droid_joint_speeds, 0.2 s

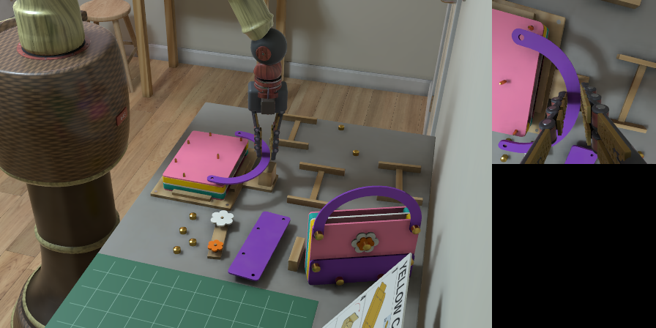R joints 3 30 39 82 1 29 70, 606 -23 98, -1 1 -100, 96 28 0, 20. Torso joints 357. Base. Camera 926 -1307 973, -23 79 -57, 96 28 0

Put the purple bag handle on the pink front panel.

[-0.14, 0.08, 0.00, -0.06, -0.01, -0.02, 0.02, 0.89, 0.000, 0.000, 0.000, 0.00]
